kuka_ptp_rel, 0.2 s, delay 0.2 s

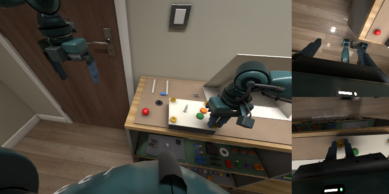R joints 92 55 -92 121 -89 89 57, 383 -204 71, -1 0 -100, -17 99 0, 23. L joints -23 130 33 111 126 -80 38, 394 288 217, 0 0 -100, 0 -100 0, 110. Torso joints 305. Base. Camera 110 13 437, 71 12 -69, 16 -99 0

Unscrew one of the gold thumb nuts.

R: PTP_REL {A1 1.01, A2 0.00, A3 -0.34, A4 0.03, A5 0.76, A6 0.07, A7 -23.24}
R: GRIP(13.7)
L: PTP_REL {A1 0.35, A2 0.09, A3 0.19, A4 -0.35, A5 0.38, A6 -0.56, A7 -0.19}
SET_torso({t1 -4.0})
